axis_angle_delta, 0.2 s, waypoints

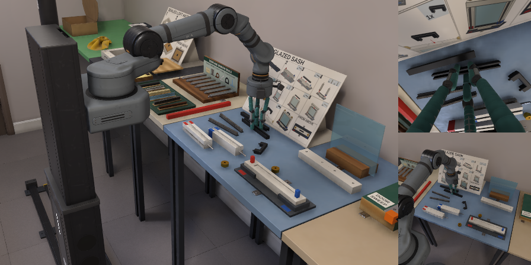R 667 65 20, 0 0 -100, 45 -89 0, 24. Base. Camera -295 -1159 769, 44 77 -45, 87 -49 1

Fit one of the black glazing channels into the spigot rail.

position: -0.1 -0.3 1.5; rotation: 0.35 -0.93 0.08 0.3; gripper: 0.1
base: 0.0 0.0 0.0
